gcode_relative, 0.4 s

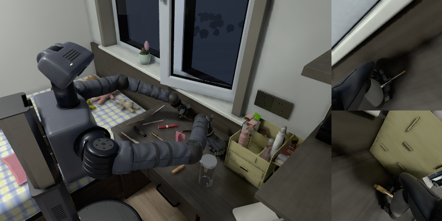R 668 -200 -4, 0 0 -100, 38 -92 0, 1, tips 18 34 106, 19 57 108, 6 44 69, -10 40 61, -21 40 55. L 725 163 -4, 0 -1 -100, -95 -30 0, 1, tips 18 -34 106, 19 -57 108, 6 -44 69, -10 -40 61, -21 -39 55. Base. Camera -37 -742 880, 46 68 -57, 83 -56 0

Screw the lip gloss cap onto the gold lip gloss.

T1 G91 G1 X0.1 Y0.1 Z6.0 A0.0 B0.0 C0.0 S0.0
T1 M100 (middle) 0.1 0.1 -4.2
T1 M100 (ring) 0.1 0.8 -2.8
T1 M100 (little) -0.5 0.8 -2.4
T2 G91 G1 X0.4 Y0.4 Z5.6 A0.0 B0.0 C0.0 S0.0
T2 M100 (middle) 0.0 -0.1 -2.4
T2 M100 (ring) 0.1 -0.4 -1.6
T2 M100 (little) -0.4 -1.2 -2.1
